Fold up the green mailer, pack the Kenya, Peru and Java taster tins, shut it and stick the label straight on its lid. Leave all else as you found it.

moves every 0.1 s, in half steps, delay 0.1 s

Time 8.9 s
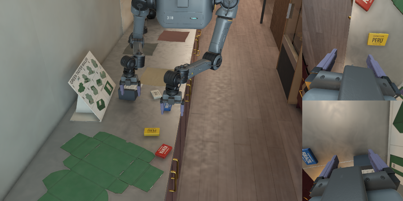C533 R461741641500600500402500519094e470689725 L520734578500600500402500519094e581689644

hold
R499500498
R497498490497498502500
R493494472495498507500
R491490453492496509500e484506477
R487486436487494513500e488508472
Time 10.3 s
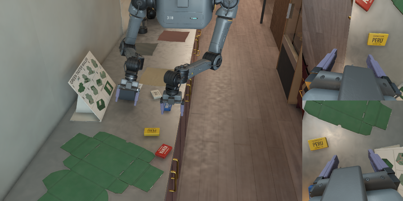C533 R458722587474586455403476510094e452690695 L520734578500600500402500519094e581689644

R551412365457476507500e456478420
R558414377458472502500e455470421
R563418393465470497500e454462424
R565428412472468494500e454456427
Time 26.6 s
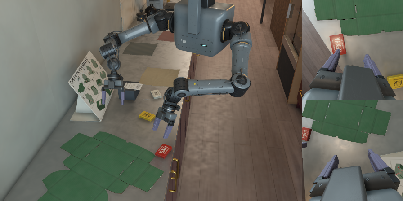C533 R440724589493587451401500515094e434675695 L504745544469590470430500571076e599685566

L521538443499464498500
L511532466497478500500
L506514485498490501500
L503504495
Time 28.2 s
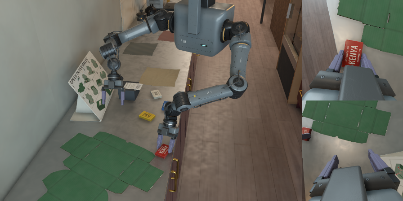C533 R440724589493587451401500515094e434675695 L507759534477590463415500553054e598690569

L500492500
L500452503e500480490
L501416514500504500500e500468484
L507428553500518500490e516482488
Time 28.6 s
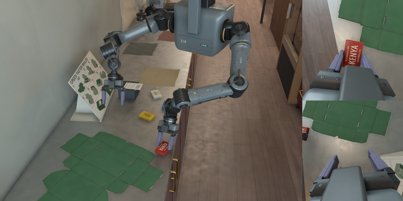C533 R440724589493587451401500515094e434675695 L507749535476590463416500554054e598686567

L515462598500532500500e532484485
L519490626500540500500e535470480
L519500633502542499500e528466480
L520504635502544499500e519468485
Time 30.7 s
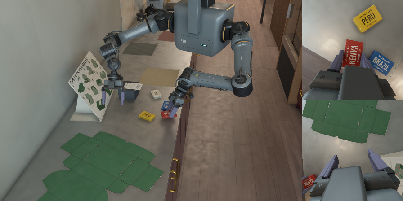C533 R440724590493587451401500515094e434675695 L517757608457590492481500598054e604686565

hold
L500500500
hold
hold
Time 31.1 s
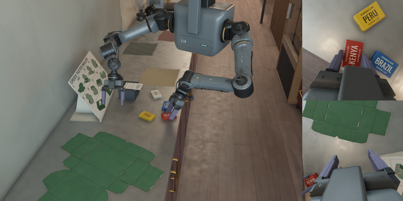C533 R440724589493587451401500515094e434675695 L517759608457590491481501598061e605687566

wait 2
R488508482496504501460 L500452500e486474488
R477518462491506502460 L495412491e475450479
R474522454490508503460 L476428450498494504500e492454481
R472522456488508504500 L459464413497488510460
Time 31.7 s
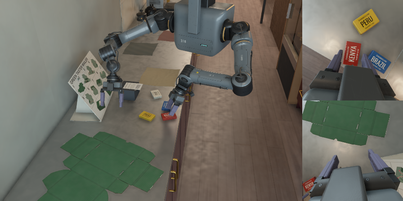C533 R437726584490585448402500518094e435677692 L516747605456589491480501598061e603680563

R473522457488508504460 L451486393494486512460
R473522457490508503460 L448494390494484512460
R471520457490508503460 L446494387494484512500e512494496
R472520458488508504460 L446494387493484513460e505492496
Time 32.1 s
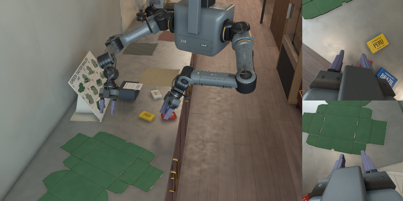C533 R431731576485580442403499523044e437680690 L507744585451586483470502595045e607678562

R473522457487508503471 L447496386494486515469e499494498
R473522457488508502500 L449496388496486514500e492496499
R473520457490508503500 L449494388493484513500e483498501
R473520457488508504500 L446492387493484513500e474498503
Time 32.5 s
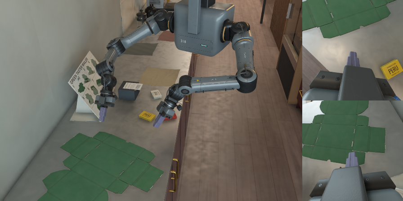C533 R425735566480575437404500529000e439683686 L495744560446580474460502591000e606677561

R473524460490508503500 L449494388493484513500e467500506
R477528462490506503500 L447494389494486515500e458500508
R481536469491506502500 L447496389496486514500e450500512
R485546478494504502500 L450504392494484512500e440504517
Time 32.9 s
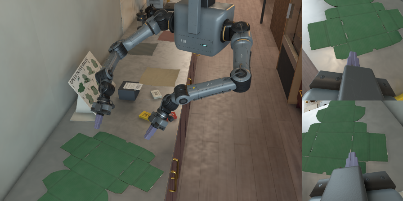C533 R419742556474569432406500535000e444687678 L482742532441572463448501585000e596677563

R493550488497502502500 L460538414493488511500e439518526
R498550494 L472570443495492507500
R500534500 L487560474
R501518502 L496526495
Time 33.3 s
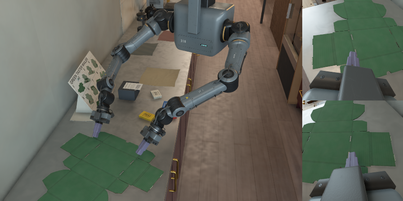C533 R417752553473567431407500537000e448690675 L474752515441568456441500581000e584681569

L499508498
L500504500
hold
hold
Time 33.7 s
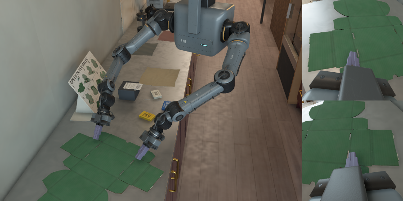C533 R417754553473567431407500537000e448691675 L474754515440567456441500581000e583682570

R497516500 L500514500
R497530500 L498530501
R501536502 L498536504
R505532503500498500500 L502532506
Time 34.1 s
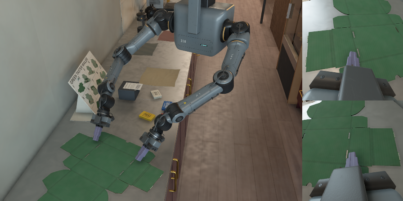C533 R417757553473567431407500537000e449692674 L474757515440567456441500581000e582683571

R528526519507498497500 L531524516500500500500
R556526538519500492500 L561524535503500498500
R564526541519500492500 L567526539507500489500e555498476
R550526534518500493500 L552526530513500482500
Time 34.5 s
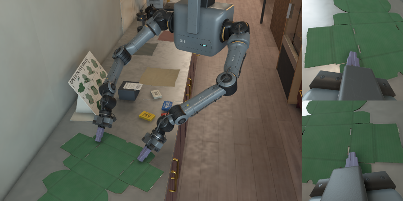C533 R421758555474570434407500536000e449693676 L478758518439566455441500581000e590686569

R546526532518498493500 L545526533517502479500
R548526538516498495500 L550526537515502478500
R563526547519498492500e498500504 L562526545517500476500
R578526550522498490500 L577528551517500476500
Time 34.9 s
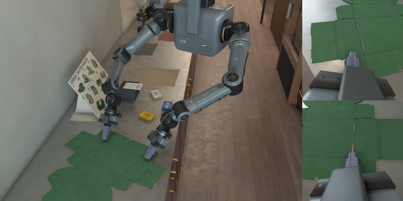C533 R430759560476577441407500537000e448693678 L487759522449577462441500580000e595682566

R587526551524498488500 L585528552515500478500
R586526549525498490500 L586528549518500478500
R581526548525498490500 L584528551518502478500
R577526546524498488500 L580528549515502478500e525494493
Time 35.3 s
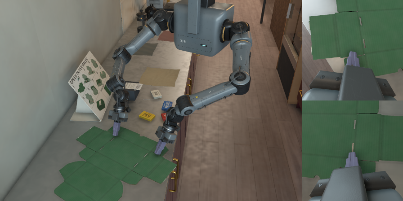C533 R443759567480586452407499537000e449694677 L500759529458585469440500580000e601681564

R558526538 L557528536510500484500
R534524524 L534526524
hold
R515524516506500498500
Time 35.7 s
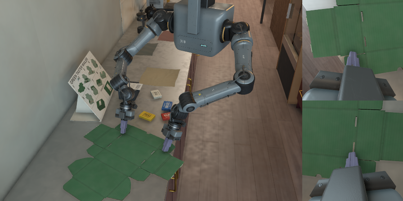C533 R452759571484590460407500536000e451695675 L508759534465590474440500580000e605679562

hold
hold
R534524524 L541526526
R555524530 L563526537
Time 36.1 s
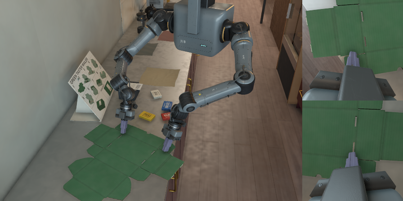C533 R452759571484590461407499537000e451695674 L508759534465590474440500580000e605679562

R567526533 L575526540
R569526532e506514508 L575526540
R566526532 L574526538
R562524530 L568526538
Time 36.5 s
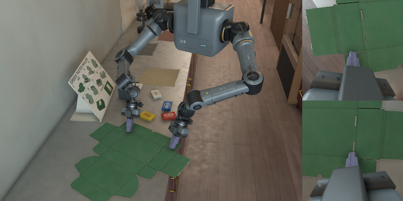C533 R462759576483590460407499537000e452698676 L520759540465590474440500580000e620680562

R547524524503498495500 L551526528
hold
hold
hold
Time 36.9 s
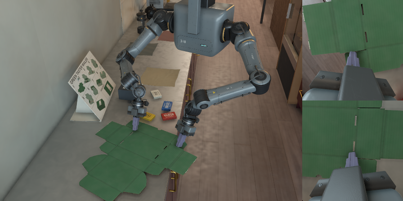C533 R468759577484590460407500537000e453699676 L526761542466590474440500580000e623680562

R503482495502502499500 L504474489502498499500e494480492
R493446469498506501500 L494436461497492502500e489464486
R472436420489512506500 L471434413491482507500
R456458387483518508500 L452460379487478510500
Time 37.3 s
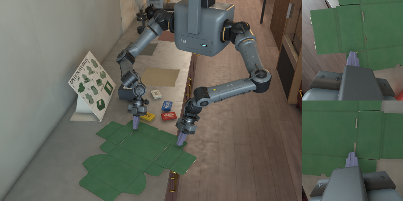C533 R468755575483590460408500538000e454697672 L526754539466590473438500579000e623676561

R454476381482520509500 L450476373487476513500
R456484384482518509500e532460431 L454482375486476514500e443494499
R459500384483518508500e542460428 L454494375486476514500e433496502
R459518394485516510500e555470431 L455510383486478511500
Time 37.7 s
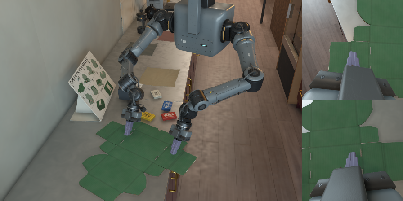C533 R458748550472584453414500551000e459690658 L516748512464584459425501566000e612675560

R473544434491508507500 L469544425491486507500
R488560476 L483566470
R498552497 L496560495
R500532500 L498536501
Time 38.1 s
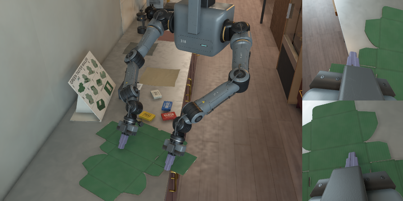C533 R452757534465579450418500557000e472687646 L508757495465579450418500558000e596679564

R500514497
hold
L502506499
hold
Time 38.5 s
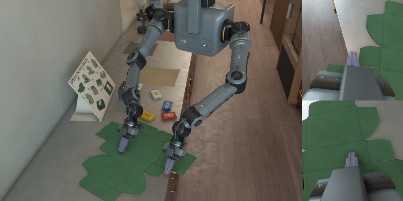C533 R452759534465579449418500557000e472687646 L508759495464579450418500558000e596680565

L501504502
L495504507
L489504512
L481504515500500500500
L478502517
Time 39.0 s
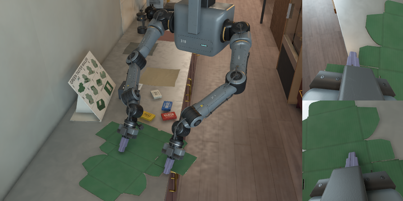C533 R452759534464579449418500557000e472687646 L507759496465579449418501557000e595681565

L483494514
L489482509
L492470506
L489464509
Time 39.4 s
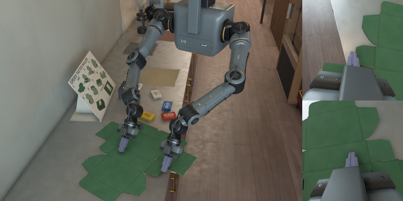C533 R452759534464578449418500557000e472687646 L505757497465579449418501557000e594680565

L484464512
L481464515e495480494
L474468518
L466472525
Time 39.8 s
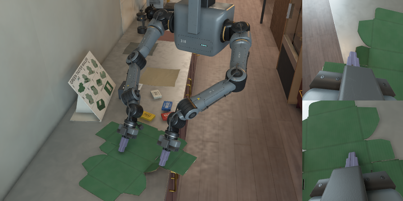C533 R452759534464578449418500557000e472687646 L502749499465579449418501557000e595677563

L455478533
L446488541
L439504546
L444512539
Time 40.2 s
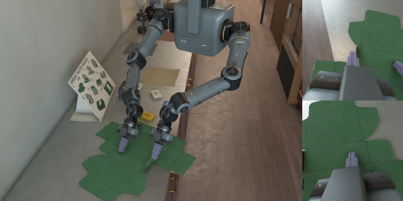C533 R452759534464578449418500557000e472687646 L491745507465579449418500557000e586675566

L451530534
L458544531
L472548522
R496508508 L486542514
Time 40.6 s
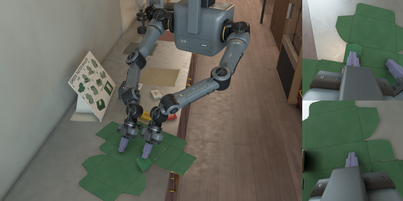C533 R452759534465578449418500557000e472687646 L481753513465579449418500557000e576679572

R472492525 L495532507
R438478547502502499500 L500524503
R417478556 L497514502
R412492560e435496557
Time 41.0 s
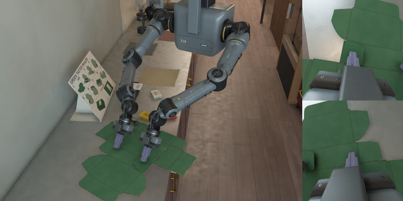C533 R440755542465579450418500558000e462688654 L480757514464578449418500557000e575681574

R416502562e442494556 Le493494501
R417502559 L502506503
R441510542
R470520524
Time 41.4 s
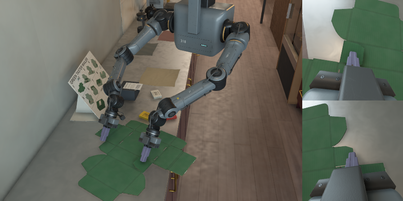C533 R423756554465579450418500557000e452687665 L480757514464578449418500557000e574680574

R490524510
R495520507
R500512503
hold
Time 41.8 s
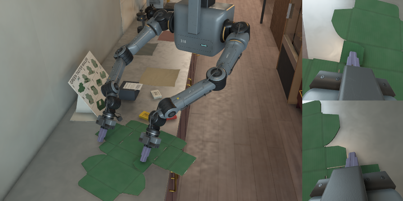C533 R422759555465579450418500557000e452688666 L480757514464578449418500557000e574680574

hold
R506504498
R511504494
R518504488
R523502487
R517494489
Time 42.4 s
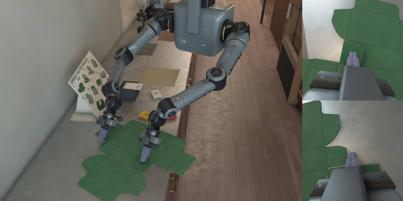C533 R424759554465579450418500558000e453689664 L480757514464578449418500557000e574680574

R509484495
R511470494
R514464492499500498500
R517462489
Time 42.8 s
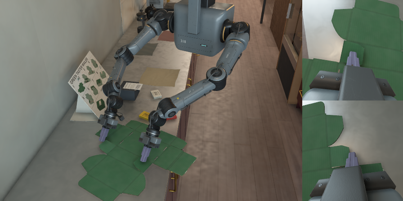C533 R425755553464579450418499558000e452687664 L480757514465578449418500557000e574680574

R522464485
R528466480e503486488
R535470477e508486481
R548478470e517492473
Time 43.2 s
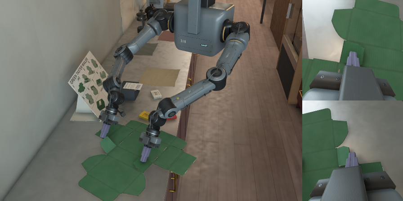C533 R429747550464579450419499558000e453684661 L480757514465578449418500557000e574680574

R557490462e526498469
R558502461e533500464
R554510465e535500464
R551528467
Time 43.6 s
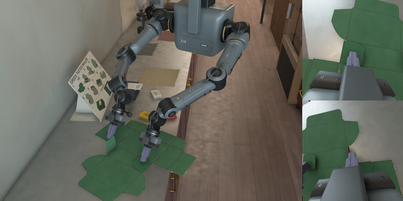C533 R440745542465579450418500558000e460684654 L480757514465578449418500557000e574680574

R544544472
R532548482
R517542492 L502502503
R507534497 L507472497
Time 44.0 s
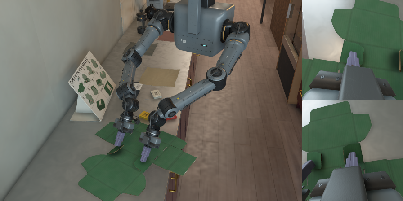C533 R448754536465579450418500558000e468686648 L480757514464578449418500557000e574680574

R503524500 L514438489
R502512499 L525422477
R502508499 L538430474
R501508502500500500500 L562442479502502499500
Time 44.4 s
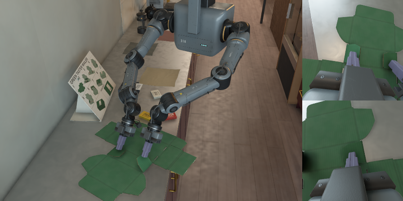C533 R449757536464579450418500558000e469687648 L483747511464578449418500557000e580676569

L582458484503502498500e581480464
L594484486505500496500e584488471
L599512490509500495500e582500481
L603526492511500494500e580506488
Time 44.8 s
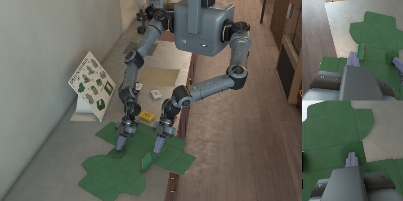C533 R449757536464579449418500558000e469687648 L503738507466580452419500558000e601673561

R501502502 L602528490509500493500e576504493
R493476508 L601528491509500493500e574504497
R484444515 L599530493511500494500e571502499
R471428518 L593538492509500495500e565502502
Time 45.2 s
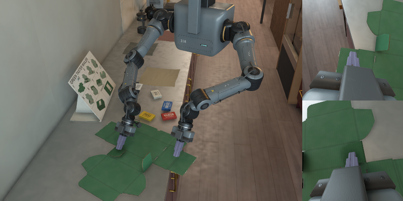C533 R448754537465579450418500558000e465686650 L526744505470585458419500558000e618673560

R472430522 L584546489506500495500
R502444534503500498500e469488522 L555558492505500496500
R537462543506500495500 L523566497
R561492548512500493500 L504554499
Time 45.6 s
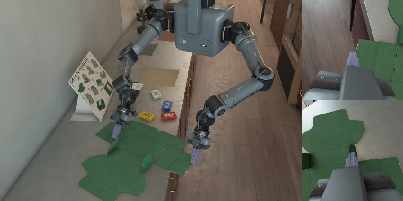C533 R447740543466580451418500558000e458684655 L540755503472588462419500558000e625676561

R574524551515500490500 L502536499
R579546547514500489500 L503516498
R568558540514500492500
R544570523511500494500
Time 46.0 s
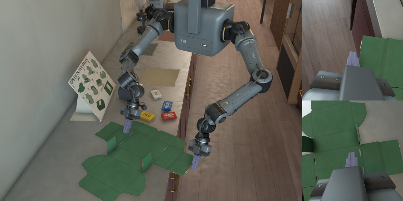C533 R462746554471587459418500558000e463692657 L541762503472588462419500558000e624678562

R521574507e511516501
R507554499
R502530499
R502522499
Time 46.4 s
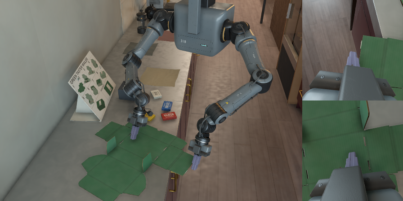C533 R466759556473588462418500558000e464695657 L541762503472588462419500558000e624679562

R501520502 L500500500
hold
R501522502
hold
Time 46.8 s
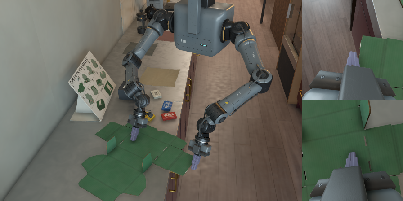C533 R466759555473588462418500558000e465695657 L541762503472588462419500558000e624679562

hold
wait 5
L498498507
L491498515500498500500
L487500516
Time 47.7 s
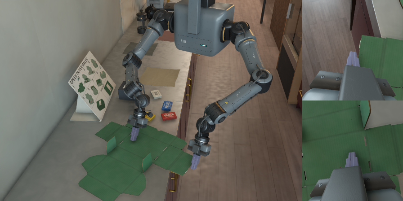C533 R466759555473588462418500558000e465695657 L540761504472588461418500558000e624679562

L486498511
L492492506
L494482505
L492472506
